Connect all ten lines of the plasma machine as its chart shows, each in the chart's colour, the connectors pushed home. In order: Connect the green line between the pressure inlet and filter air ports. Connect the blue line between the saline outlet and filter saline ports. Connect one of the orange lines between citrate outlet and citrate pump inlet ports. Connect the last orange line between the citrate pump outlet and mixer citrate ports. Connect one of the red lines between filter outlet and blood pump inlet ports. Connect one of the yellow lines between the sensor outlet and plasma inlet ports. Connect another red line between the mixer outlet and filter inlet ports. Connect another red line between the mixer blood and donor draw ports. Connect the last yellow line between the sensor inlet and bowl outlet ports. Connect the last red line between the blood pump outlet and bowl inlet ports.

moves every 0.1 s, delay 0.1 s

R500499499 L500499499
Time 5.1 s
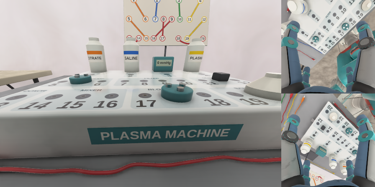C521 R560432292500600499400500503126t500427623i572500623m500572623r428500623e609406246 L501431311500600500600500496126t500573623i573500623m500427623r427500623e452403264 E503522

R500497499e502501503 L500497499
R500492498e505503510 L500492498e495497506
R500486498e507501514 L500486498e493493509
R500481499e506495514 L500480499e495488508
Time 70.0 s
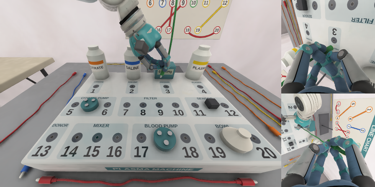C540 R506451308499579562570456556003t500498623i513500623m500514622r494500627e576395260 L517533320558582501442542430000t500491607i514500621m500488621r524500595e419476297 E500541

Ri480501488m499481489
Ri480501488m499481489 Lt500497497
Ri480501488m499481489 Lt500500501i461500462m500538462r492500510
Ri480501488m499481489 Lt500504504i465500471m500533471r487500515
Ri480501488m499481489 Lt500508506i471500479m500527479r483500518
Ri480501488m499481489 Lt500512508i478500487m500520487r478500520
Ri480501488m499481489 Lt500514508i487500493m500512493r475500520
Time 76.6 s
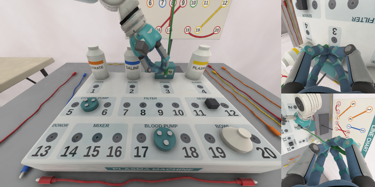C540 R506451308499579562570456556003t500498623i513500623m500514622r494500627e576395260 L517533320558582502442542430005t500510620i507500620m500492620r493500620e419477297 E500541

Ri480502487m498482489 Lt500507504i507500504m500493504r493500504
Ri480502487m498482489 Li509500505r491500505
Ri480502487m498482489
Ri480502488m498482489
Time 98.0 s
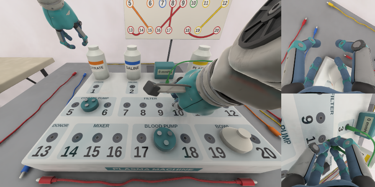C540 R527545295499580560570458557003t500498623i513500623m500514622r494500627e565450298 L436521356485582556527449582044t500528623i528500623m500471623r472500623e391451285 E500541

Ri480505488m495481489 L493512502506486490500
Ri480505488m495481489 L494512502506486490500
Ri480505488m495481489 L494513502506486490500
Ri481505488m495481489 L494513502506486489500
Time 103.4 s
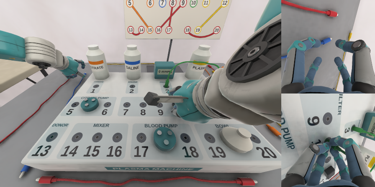C540 R527550295499579561571457556001t500499622i513500622m500514622r496500627e563456299 L417559364488567574423447535044t500528623i528500623m500471623r472500623e382489277 E500541

R499512499
Ri456500447
R499510500
R499507500 L500499501
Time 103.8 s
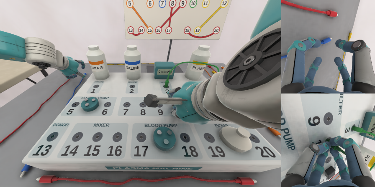C540 R527550295500578562570456556002t500498623i513500622m500514622r496500626e563457299 L417559365488567574423447535044t500528623i528500623m500471623r472500623e382489277 E500541

R499504500m500457449
R499503499
Rr550500428
R499503499
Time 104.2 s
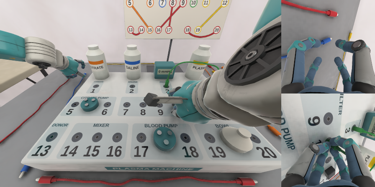C540 R527550294500579561570457556002t500498623i513500622m500514622r496500627e563456299 L417559364488567573423447535044t500528623i528500623m500471623r472500623e382489277 E500541

hold
Rr550500429
Rt500530470i459500458m500460459r547500443
Rt500510488i477500483m500476483r530500471
Rt500486499i501500498m500501498r503500491
Rt500481501i509500501m500508501r482500497
Ri510500502m500509502
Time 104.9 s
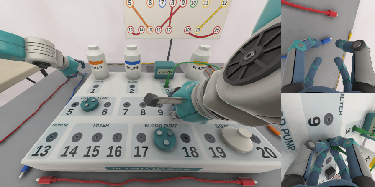C540 R527551294500580560570457557009t500493620i514500622m500516622r495500624e563456299 L417559364488567573423447535044t500528623i528500623m500471623r472500623e382489277 E500541

Rt500488503i510500502m500508502
Rt500488504i504500501m500504501r487500503
Rt500487504i501500500m500501500r487500503 Lt500499500i499500500m500502500r501500500
R500497496t500486505i498500500m500498500r486500504 L499501503i498500500m500503500r502500500e504498504
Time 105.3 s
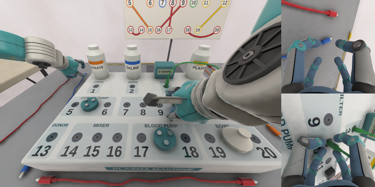C540 R527550295499580561571457557024t500485620i524500624m500523623r486500620e563456299 L417559364488567573423447535044t500528623i528500623m500471623r472500623e382489277 E500541

R500490493t500486505r485500504 L499504509t500493498i489500497m500511497r511500497
R500480489496500500500t500488504r488500503e502481497 L499506515t500496500i496500500m500504500r504500500
R499469486492500500500r498500501e509465495 L497509519t500494498i492500497m500509497r508500497
R499462482487500500500t500504499r505500499e518457491 L497511517501500499500t500502501i503500501m500498501r498500501
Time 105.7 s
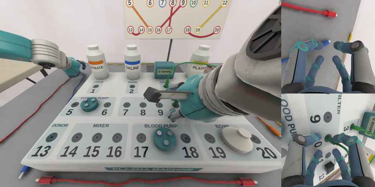C540 R527544291499582557570460559037t500471625i522500624m500522623r472500624e564452298 L417561369488567573423447535032t500523622i522500622m500478622r478500622e385489279 E500541

R500460480483500500500t500507499e525453487 L499512511t500497500i495500499m500505499r505500499
R500464482484500500500t500507499r505500499e524459485 L500510505500500500500t500502501i504500502m500496502r497500502
R500471485487500501500t500503499e521470486 L499507502i502500502
R500483490492500500500t500501499 L500505500
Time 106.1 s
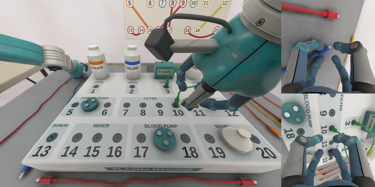C540 R527529283500593537570474566030t500478624i522500624m500521623r477500623e573433293 L416567374488567574422448535030t500523622i521500622m500480622r479500622e390493281 E500541

R500493496497500500500 L500503499i504500502m500496501
hold
Lt500499500i502500501m500498501r501500500
Lt500496500i498500501m500502501r505500500
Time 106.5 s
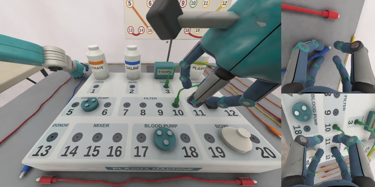C540 R527526281499595532570477567030t500478623i522500624m500521623r478500623e576428291 L416567375488566574422448535031t500524623i520500622m500480622r477500623e391494282 E500541

hold
Lt500496500i498500501m500503501r505500500
L499502499t500496500i497500501m500503501r505500500
Lt500496501i502500501m500498501r505500500
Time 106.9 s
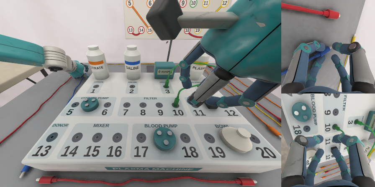C540 R527526281499595533570477567030t500478623i522500624m500521623r478500623e576428291 L416567374488567574422448535024t500520623i517500622m500483623r482500623e391494282 E500541

Lt500496501r505500500
Lt500496500r505500500
Lt500494500r505500500
Lt500494500r505500500
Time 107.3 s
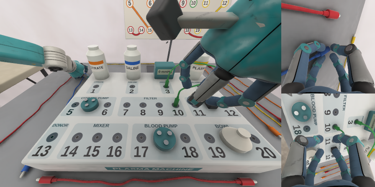C540 R527526281499595533570477567030t500478623i522500624m500521623r478500623e576428291 L416567374489566574422448535018t500515623i517500622m500483622r487500623e391494282 E500541

Lt500495500r506500500
Lt500494500r506500500
Lt500494500r506500500
Lt500494500r505500499
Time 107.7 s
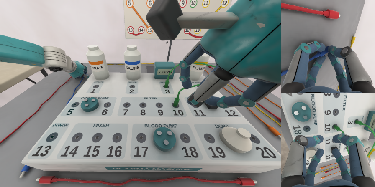C540 R527526281499595533570477567030t500478623i522500624m500521623r478500623e576428291 L416567374489566574422448535012t500508624i517500622m500483622r492500624e391494282 E500541

Lt500497497i498500499m500503499r506500496
Lt500496496i495500498m500505498r508500495
Lt500489491i485500492m500515492r518500487
Lt500482487i476500486m500524485r526500479
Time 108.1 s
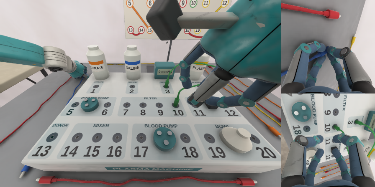C540 R527526281499595533570477567030t500478623i522500624m500521623r478500623e576428291 L416567374489567574422448535009t500507623i516500622m500484622r494500623e391494282 E500541

Lt500482487i475500485m500525484r527500478
Li476500485
Lm500523485
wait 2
L499493499
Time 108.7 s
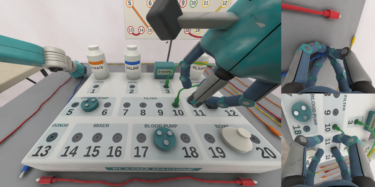C540 R527526281499595533570477567030t500478623i522500624m500521623r478500623e576428291 L416567374489566574422448535005t500505621i514500621m500487621r495500623e391494281 E500541

L499483499
L500466499t500486491i480500488m500519489r524500483
L501454497498499499500t500489493i484500491m500515492r520500486
L501448492497499498500e483462498
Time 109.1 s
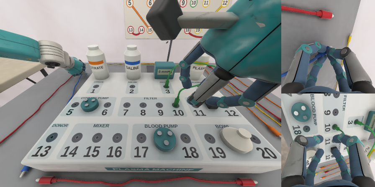C540 R527526281499595532570477567030t500478623i522500624m500521623r478500623e576428291 L416560374488567574422448535005t500505621i514500621m500486621r495500623e388490281 E500541

L502447486496499498500e483460496
L503448480495498498500t500487492i482500490m500517490r521500485e483463492
L504450475494498498500t500486491i480500488m500520488r523500483e483466488
L504452471494498497500t500484489i478500486m500522486r526500480e485468488
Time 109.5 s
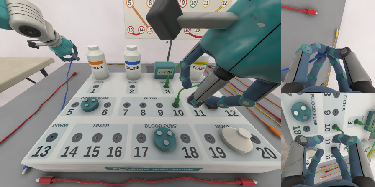C540 R527526281499595532570477567030t500478623i522500624m500521623r478500623e576428291 L417538369489571569420452536006t500505622i514500621m500486621r495500623e381473279 E500541

Re501501500 L504454468493498496500t500483488i476500485m500523485r527500479e485469485
L504457467492497496500e488471485
L505454468492497496500
L505456467491497496500
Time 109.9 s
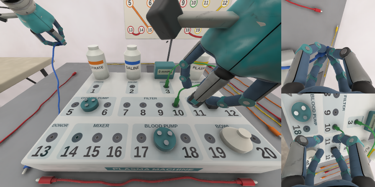C540 R527526281499595533570477567030t500478623i522500624m500521623r478500623e576428291 L419518355491578562416460538005t500505622i514500621m500486621r495500623e374459272 E500541

L505455468490496495500
L505454469489495494500
L504453472487495494500
L503454477485495493500
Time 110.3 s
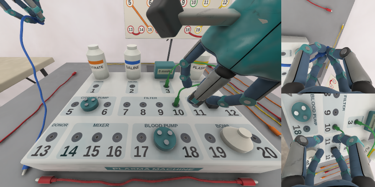C540 R527526281499595533570477567030t500478623i522500624m500521623r478500623e577428291 L421499341494587549411472538005t500505621i514500621m500486621r495500623e371448266 E500541

L502455483485495492500
L501456491484494492500t500486490i480500487m500520488r524500482e510482505
L502456496484494493500t500488492i482500490m500517490r521500485
R500499500 L504456499484494493500t500489493i484500491m500515491r520500486
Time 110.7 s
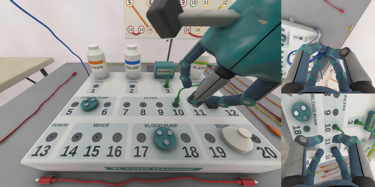C540 R527526281499595533570477567030t500478623i522500624m500521623r478500623e576428291 L422480332501596528406491534005t500505621i514500621m500486621r495500623e373441265 E500541

L506457500484494492500
L510457500485494492500
L514458500485494492500e529482517
L518462499485494493500e533477515
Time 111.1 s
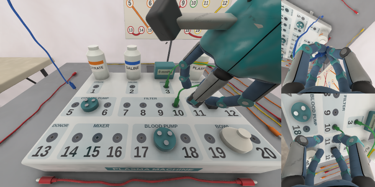C540 R527527282499595533570477567030t500478623i522500624m500521623r478500623e576429291 L426461332512599505404510526006t500505622i514500621m500486621r495500623e382435272 E500541

L522469499485494493500e534478513
L526481499485494493500e532485512
L529491498486495493500e528493513
R499497502 L533496498487495493500e524501514
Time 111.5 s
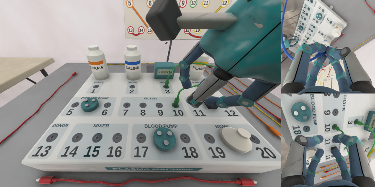C540 R527527282499595533570477567030t500478623i522500624m500521623r478500623e576429291 L435449331524596483404526513006t500505622i514500621m500486621r495500623e397426279 E500541

R497494506t500496500i504500500m500504500r496500500 L537499497488495493500e522505514
R491488513501500500500t500494500i506500500m500506500r494500500 L540500497489496494500
R485482518502500500500t500495500 L540500497490496495500
R477480512503500500500 L539499496491497496500i483501490m501516491
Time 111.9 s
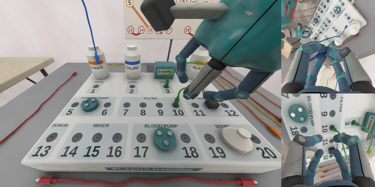C540 R525524285499594533570477567036t500475623i524500624m500524623r475500623e577427290 L452448330535588468407537501006t500505622i514500621m500486621r495500623e407427285 E500541

R470482503504500500500 L537499496493497496500i483501490m501516491
R462486501504500500500e464493496 L533499497494497496500i483501490m501516491
R457491504504500500500e458497496 L529499497495498497500i483501490m501516491
R455494509505500500500 L525499497497499498500i483501490m501516491
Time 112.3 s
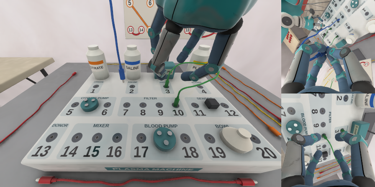C540 R513517288500593538571474566041t500472623i527500624m500527623r472500623e567422288 L468448329541582460410542492006t500505622i514500621m500486621r495500623e417429289 E500541

R458495513505500500500 L522499498498499499500i483501490
R468496511 L518500498499499499500i483501490
R479496507502499500500 L514502498i483501490
R490497503 L509503498i483501490m501515491
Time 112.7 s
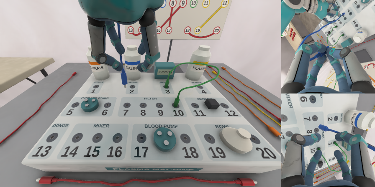C540 R495516293500590543570470564041t500472623i528500624m500527623r472500623e552424287 L478449328544579457411543489006t500505622i514500621m500486621r495500623e423430290 E500541

L505503498i483501490m501515491
R500499500 Li483501490m501515491
Li483501490m501516491
Li483501490m501516491
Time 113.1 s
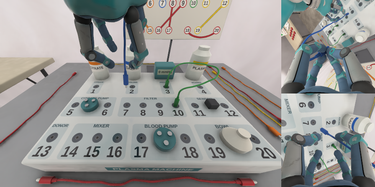C540 R492515294500590544570469564041t500472623i528500624m500527623r472500623e550425286 L481450328544579457411544489006t500505622i514500621m500486621r495500623e424431291 E500541

Li483501490m501516491
Li483501490m501515491
L500499499i483501490m501515491
Li483501490m501515491
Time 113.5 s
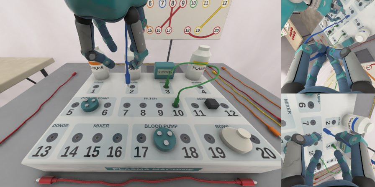C540 R492515294500590544570469564041t500472623i528500624m500527623r472500623e550425286 L481450328544579457411544489006t500505622i514500621m500486621r495500623e424431291 E500541

Li483501490m501515491
Li483501490m501515492
Li483501490m501515492
Li483501490m501515492
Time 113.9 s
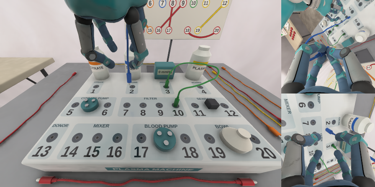C540 R492515294500590544570469564041t500472623i528500624m500527623r472500623e550425286 L481450328544579457411544489006t500505622i514500621m500486621r495500623e424431291 E500541

Li483501490m501516491
Li483501490m501516491
Li483501490m501516491
Li483501490m501516491
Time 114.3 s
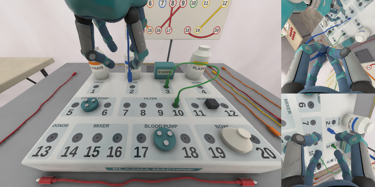C540 R492515294500590544570469564041t500472623i528500624m500527623r472500623e550425286 L481450328544579457411544489006t500505622i514500621m500486621r495500623e424431291 E500541

Li483501490m501516491
Li483501490m501516491
Li483501490m501516491
Li483501490m501516491
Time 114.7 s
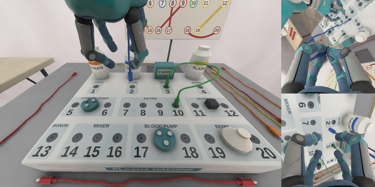C540 R492515294500590544570469564041t500472623i528500624m500527623r472500623e550425286 L481450328544579457411544489006t500505622i514500621m500486621r495500623e424431291 E500541

Li483501490m501516491
Li483501490m501516491
Li483501490m501516492
Li483501490m501516492
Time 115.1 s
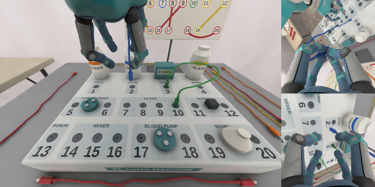C540 R492515294500590544570469564041t500472623i528500624m500527623r472500623e550425286 L481450328544579457411544489006t500505622i514500621m500486621r495500623e424431291 E500541

Li483501490m501516491
Li484500491
hold
hold
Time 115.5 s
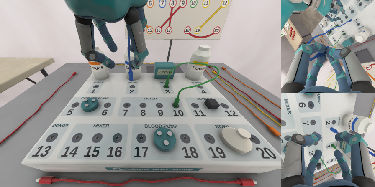C540 R492515294500590544570469564041t500472623i528500624m500527623r472500623e550425286 L481450328544579457411544489006t500505622i514500621m500486622r495500623e424431291 E500541

hold
hold
hold
hold
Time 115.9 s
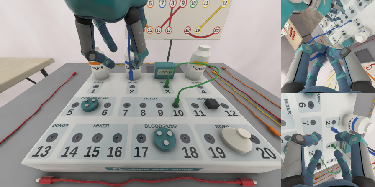C540 R492515294500590544570469564041t500472623i528500624m500527623r472500623e550425286 L481450328544579457411544489006t500505622i514500621m500486622r495500623e424431291 E500541

hold
hold
hold
hold
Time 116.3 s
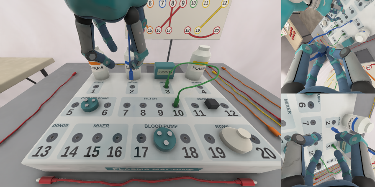C540 R492515294500590544570469564041t500472623i528500624m500527623r472500623e550425286 L481450328544579457411544489006t500505622i514500621m500486622r495500623e424431291 E500541

hold
hold
hold
hold
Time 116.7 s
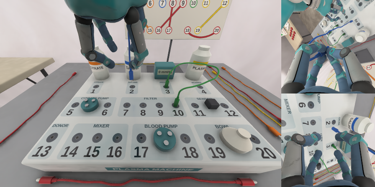C540 R492515294500590544570469564041t500472623i528500624m500527623r472500623e550425286 L481450328544579457411544489006t500505622i514500621m500486622r495500623e424431291 E500541

hold
hold
R501504502502500500500
R501511506504500500500
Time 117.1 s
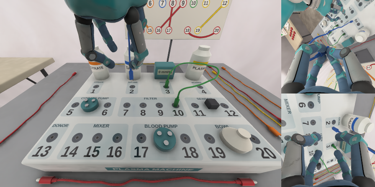C540 R492515295500590544570469564041t500472623i528500624m500527623r472500623e550425286 L481450328544579457411544489006t500505622i514500621m500486622r495500623e424431291 E500541

R502520512507500500500
R502526517510500501500t500504500i496500500m500496500r505500500
R502527517510500501500t500503499i494500498m500494498r505500498
R502524516508500500500t500510496i485500494m500485494r515500494
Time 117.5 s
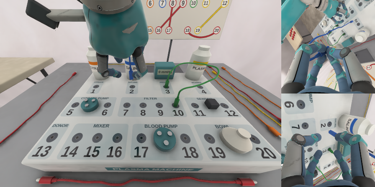C540 R493525301499584554570462560038t500474623i526500624m500526623r474500623e546430288 L481450328544579457411544489006t500505622i514500621m500486622r495500623e424431291 E500541

R502517514505500500500t500503499i495500498m500495498r504500498e500523509
R501511512t500508497i488500495m500488495r512500496e505520509
R501507511t500498502i502500502m500502502r498500502
R501506510t500506498i492500497m500492497r508500497
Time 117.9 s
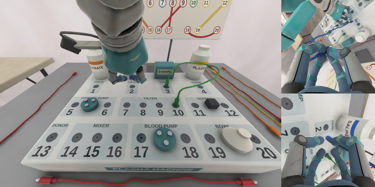C540 R494533307499581559570459558020t500481620i515500619m500515619r484500619e545439291 L481450328544579457411544489006t500505622i514500621m500486622r495500623e424431291 E500541

R500504507t500495503i509500504m500509504r492500504
R500502505t500496502
hold
hold
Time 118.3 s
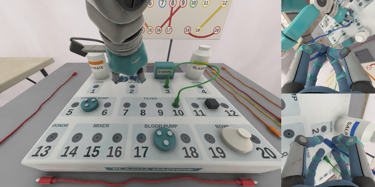C540 R494535311499581559570459558029t500478623i521500622m500520622r480500623e546441292 L481450328544579457411544489006t500505622i514500621m500486622r495500623e424431291 E500541

hold
R500499499
R500499499
hold
